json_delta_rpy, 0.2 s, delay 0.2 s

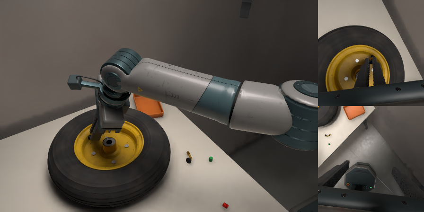R 629 -99 331, 0 0 -100, 0 -100 0, 128. L 939 281 85, 41 -11 -91, 46 -83 31, 10. Camera 616 775 654, 22 -73 -64, -95 -30 1

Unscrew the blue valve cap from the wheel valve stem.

{"right": {"position": {"x": 0.0, "y": -0.1, "z": 0.0}}, "left": {"position": {"x": 0.0, "y": -0.1, "z": 0.0}, "rotation": {"roll": -9.1, "pitch": 4.3, "yaw": 21.1}, "grip": 0.05}}
